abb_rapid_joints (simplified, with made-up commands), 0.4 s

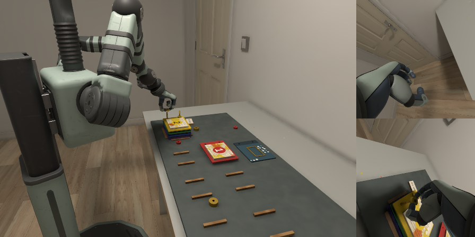R joints 155 -16 47 121 36 -2 41, 423 15 96, 0 0 -100, 100 -7 0, 7, tips 14 25 90, 15 51 91, 6 37 52, -8 36 47. L joints 152 62 33 111 58 5 -39, 502 372 136, 0 0 -100, -99 -17 0, 17, tips 14 -19 90, 14 -60 91, 6 -36 63, -8 -34 56. Torso joints 631. Base. Camera -121 -791 469, 55 74 -39, 80 -60 -2
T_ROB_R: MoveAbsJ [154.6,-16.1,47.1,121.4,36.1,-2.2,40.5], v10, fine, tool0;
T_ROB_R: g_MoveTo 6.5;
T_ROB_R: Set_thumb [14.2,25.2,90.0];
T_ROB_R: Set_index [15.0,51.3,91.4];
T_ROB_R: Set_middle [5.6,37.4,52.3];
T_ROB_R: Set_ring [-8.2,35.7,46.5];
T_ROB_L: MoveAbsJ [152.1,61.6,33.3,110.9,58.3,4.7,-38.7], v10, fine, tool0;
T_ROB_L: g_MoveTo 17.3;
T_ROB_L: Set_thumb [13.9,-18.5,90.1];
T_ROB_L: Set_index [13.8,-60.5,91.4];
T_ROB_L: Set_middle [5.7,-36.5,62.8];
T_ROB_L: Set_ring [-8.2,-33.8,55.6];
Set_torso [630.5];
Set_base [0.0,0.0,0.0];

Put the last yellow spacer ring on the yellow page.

T_ROB_R: MoveAbsJ [151.3,-15.1,49.4,120.9,40.4,-0.9,40.3], v40, fine, tool0;
T_ROB_R: g_MoveTo 0.0;
T_ROB_R: Set_thumb [14.1,30.2,88.0];
T_ROB_R: Set_index [16.0,44.5,88.2];
T_ROB_R: Set_middle [5.5,37.5,52.2];
T_ROB_L: MoveAbsJ [152.2,61.5,33.3,110.9,58.4,4.6,-38.7], v10, fine, tool0;
T_ROB_L: g_MoveTo 17.7;
T_ROB_L: Set_thumb [13.9,-18.3,90.1];
T_ROB_L: Set_index [13.6,-60.5,91.3];
T_ROB_L: Set_ring [-8.3,-33.8,56.0];
Set_torso [629.7];
Set_base [-0.1,0.1,0.0];
